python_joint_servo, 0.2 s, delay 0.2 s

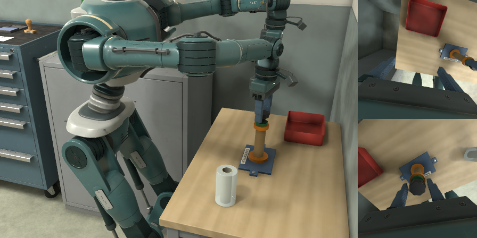R joints 96 11 -101 80 -82 81 -96, 489 -4 961, 0 0 -100, -28 -96 0, 49. L joints 95 48 -83 97 -85 100 -131, 479 235 1049, 0 -1 -100, 0 -100 1, 110. Torso joints 406. Base. Camera 587 -1078 1469, -29 85 -44, 95 32 0
right.servo_j([1.680, 0.200, -1.763, 1.400, -1.437, 1.419, -1.679])
right.gripper.move(0.049)
left.servo_j([1.651, 0.838, -1.443, 1.686, -1.488, 1.746, -2.282])
left.gripper.move(0.110)
torso.move(0.406)
base.move(0.000, 0.000, 0.000)

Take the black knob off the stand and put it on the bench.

right.servo_j([1.714, 0.189, -1.811, 1.396, -1.396, 1.389, -0.725])
